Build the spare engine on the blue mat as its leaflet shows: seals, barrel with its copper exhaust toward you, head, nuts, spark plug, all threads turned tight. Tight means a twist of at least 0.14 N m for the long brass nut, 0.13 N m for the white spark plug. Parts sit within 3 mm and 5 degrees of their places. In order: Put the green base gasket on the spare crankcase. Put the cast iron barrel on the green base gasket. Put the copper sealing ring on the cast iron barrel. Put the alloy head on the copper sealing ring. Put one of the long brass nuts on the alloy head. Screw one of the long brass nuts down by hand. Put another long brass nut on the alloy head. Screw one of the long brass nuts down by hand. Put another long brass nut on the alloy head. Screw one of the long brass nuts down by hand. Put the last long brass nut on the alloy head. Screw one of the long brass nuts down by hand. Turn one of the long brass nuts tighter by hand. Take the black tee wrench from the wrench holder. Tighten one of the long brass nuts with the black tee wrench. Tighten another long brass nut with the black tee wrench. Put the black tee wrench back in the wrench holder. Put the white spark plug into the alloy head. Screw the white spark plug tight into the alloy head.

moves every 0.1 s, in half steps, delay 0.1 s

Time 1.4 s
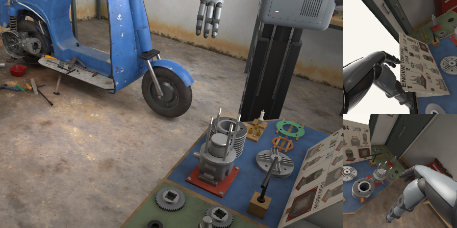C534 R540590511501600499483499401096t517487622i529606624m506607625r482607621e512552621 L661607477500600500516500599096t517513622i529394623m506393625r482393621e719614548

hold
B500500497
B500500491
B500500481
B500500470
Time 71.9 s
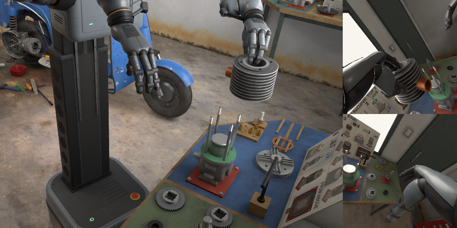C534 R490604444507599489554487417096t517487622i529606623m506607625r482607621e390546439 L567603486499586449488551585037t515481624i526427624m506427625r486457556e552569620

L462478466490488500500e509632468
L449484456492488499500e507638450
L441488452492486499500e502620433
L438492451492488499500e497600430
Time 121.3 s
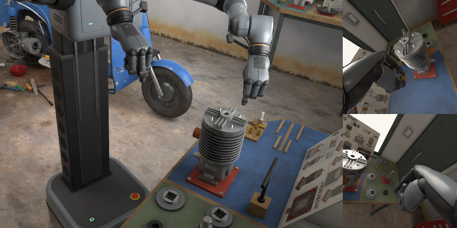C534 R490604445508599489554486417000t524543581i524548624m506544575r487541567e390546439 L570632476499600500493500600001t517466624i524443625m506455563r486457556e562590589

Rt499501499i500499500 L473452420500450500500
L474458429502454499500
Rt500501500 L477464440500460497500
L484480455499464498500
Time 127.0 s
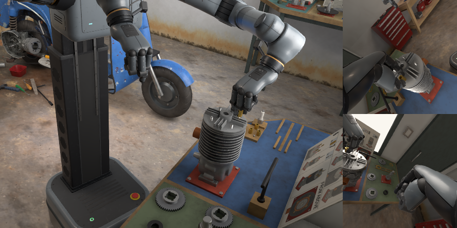C534 R490604445508599489554486417000t524544581i523547624m506544575r487541567e390546439 L562629455500600499579501562003t516468624i525441625m506455563r486457556e560589553

Lt500502500i500498500
Lt500504500i500496500
Lt501504500i501496500m500501505r500502504
Lt501502500m500500506r500503506
Lm500499507r500502507
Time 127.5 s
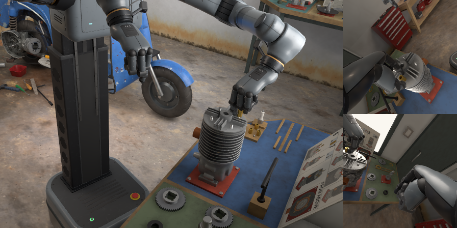C534 R490604445508599489554486417000t524544581i523547624m506544575r487541567e390546439 L562629455500600499579501562008t516471624i525438625m506456566r487458558e560589552

Li500498500m500500506r500501506
L498494501m500501505r500500504
L498484501r500500503
L500476500i500499500m500500502
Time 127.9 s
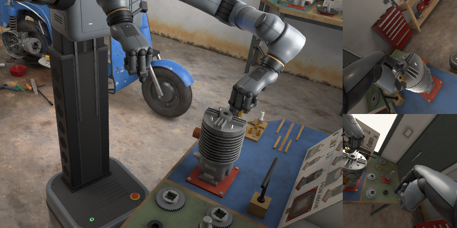C534 R490604445508599489554486417000t524544581i523547624m506544575r487541567e390546439 L562628455500600499579501562009t516472624i525436625m506456573r487460565e560589553

L500474500
R507502502 L500466500500496500500
R518506504 L501458502500490500500
R540512507499502498500 L504468509502488499500
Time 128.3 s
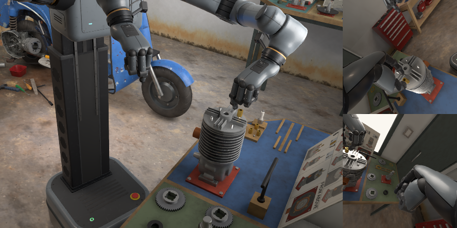C534 R491605445508599489554486417000t524544581i523547624m506544575r487541567e392546438 L562621455500600499577501563009t516472624i525436625m506456575r487460567e561586553

R563518510496504498500 L509486518500488500500
R586526515496506498500 L521508534500484500500
R600530517495506496500 L532528553500478500500
R606532521495506496500 L540542570500472500500
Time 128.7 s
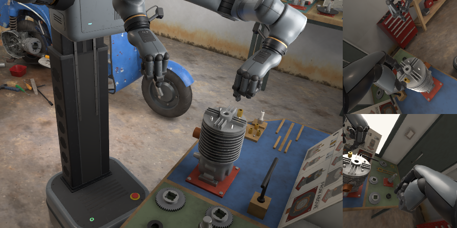C534 R506609447508599486551484415000t524544581i523547624m506544575r487541567e414550434 L565620461501600499570500572009t516472624i525436625m506456575r487460567e563587563

R604532522495506496500 L544546582501470502500e507508600
R603530520494506495500 L545548586501468502500e501502602
R602532519494506495500 L546548588500466500500e494500602
R595530516495504496500 L548550587500466500500e489492596
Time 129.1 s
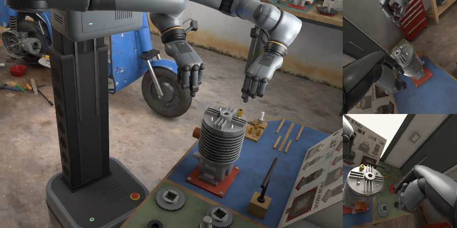C534 R529616451510598481546479414000t524544581i523547624m506544575r487541567e439556439 L575630479501600499550500586009t516472624i525436625m506456575r487460567e563588586

R588528514495504496500 L548550587501468502500e484486589
R574524512495504496500 L546552585501468502500t500501500i500499500e481482582
R560518510 L544558582500466500500
R539512506498502497500 L537566572500464500500
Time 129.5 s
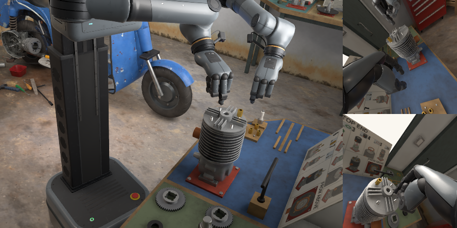C534 R547622454510597478543475413000t524544581i523547624m506544575r487541567e455561447 L585642498501600500527500596010t516472624i525435625m506456575r487460567e559585604

R524508502 L531578562500464500500
R513504500 L522580543502466499500
R504500499 L516580528502470499500
L508570514500476500500
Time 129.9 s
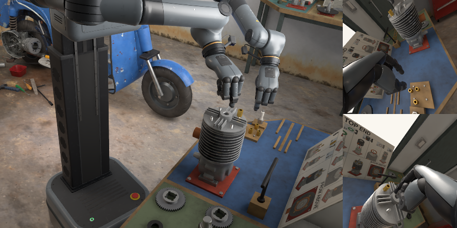C534 R552623455511597477542474413000t524544581i523547624m506544575r487541567e458562449 L592659510501600500501500600011t516472624i525435625m506456575r487460567e556586611

L502560506500480500500
L498542501500486500500
L500526500499492498500
L500514500
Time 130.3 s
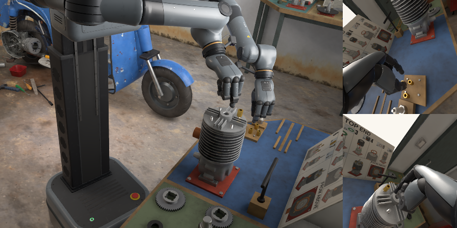C534 R552623455511597477542474413000t524544581i523547624m506544575r487541567e458562449 L592670511500600500488500599011t516472624i525435625m506456575r487460567e555592611

L500506500502498499500
hold
hold
R513512518 L499512498
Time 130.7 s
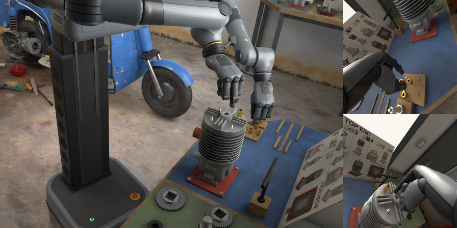C534 R552623455511597477542474413000t524544581i523547624m506544575r487541567e458562449 L592672511501600501486499599011t516472624i525435625m506456575r487460567e555592610

R528524531 L499526498498500501500
R541522524 L499542498
R545514506 L500548500t501499500i500501500
R531508482 L497540500
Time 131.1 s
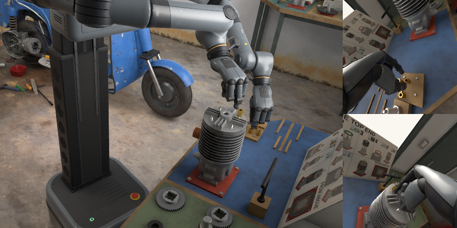C534 R559627459511597477542474413000t524544581i523547624m506544575r487541567e465565456 L592678511500600500486500599011t516472624i525435625m506456575r487460567e554597608

R511504462 L496524498t500499500i500501500
R488502461 L499510498
R474500475
R467498492i500500501
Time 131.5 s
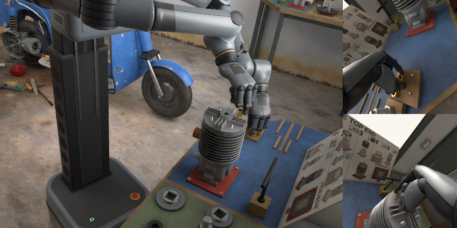C534 R561628453511597477542474413000t524544581i524549624m506544575r487541567e463566453 L592683511500600500486500599009t517471624i525436625m506456575r487460567e553599608

R470496517i500499500
R482492536
R498490544i500495498 Lt500497500i500504500
R524496535 Lt500495500i499506500
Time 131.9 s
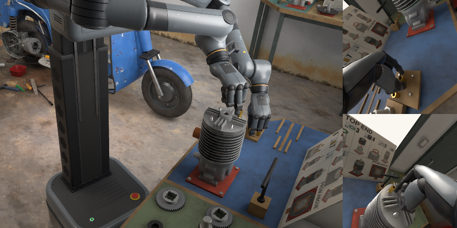C534 R555627456511597476542474413000t524544581i524550625m506544575r487541567e461564452 L592683510500600500486500599009t517471624i525436625m506456575r487460567e554599607

R545504516 Lt500495500i499506500
R535508484i500499500 L502502503t500495500i499506500
R514506462 Li500502500
R487502460i500498499 L495498496t501496499i500505498
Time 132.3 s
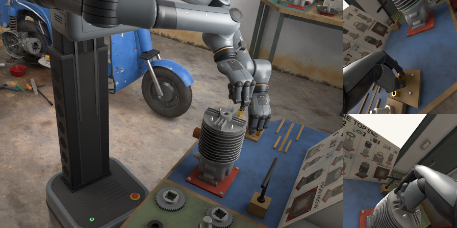C534 R562628457511597476542474413000t524544581i523546624m506544575r487541567e465566456 L593683512500600500486500599002t516467624i524442626m506456575r487460567e553599608

R471500472i500501500 Lt501492497i499509496m500500497r500500498
R468500497i500499500 Lt502489496i499512495r500500497
R470496520 Lm500500497
R482492536i500499500 Lm500500497r500500497
